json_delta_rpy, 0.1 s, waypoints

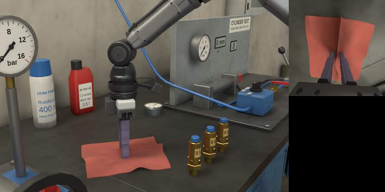R 428 208 13, 0 0 -100, -79 61 0, 16. Camera -49 746 361, 59 -76 -28, -79 -61 0

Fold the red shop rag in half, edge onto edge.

{"arm": {"position": {"x": -1.2, "y": -0.6, "z": -3.0}, "rotation": {"roll": 0.1, "pitch": 0.0, "yaw": -0.3}, "grip": 0.11}}
